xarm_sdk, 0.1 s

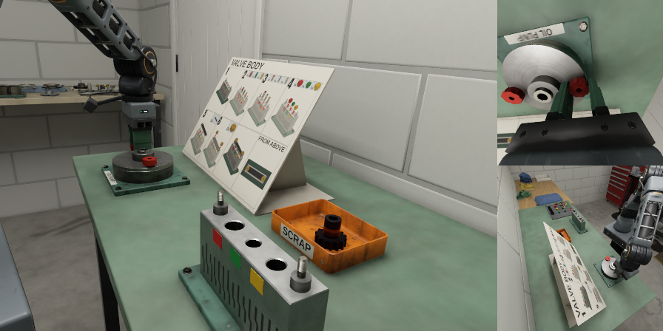R 476 276 65, -1 0 -100, 16 99 0, 28. Camera 154 -492 297, 62 72 -33, 77 -64 4
arm.set_servo_cartesian([476.3, 276.3, 64.6, -179.8, -0.3, 170.9])
arm.set_gripper_position(256)

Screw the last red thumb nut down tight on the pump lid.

arm.set_servo_cartesian([476.0, 275.0, 64.5, -179.4, 0.3, 156.4])
arm.set_gripper_position(391)
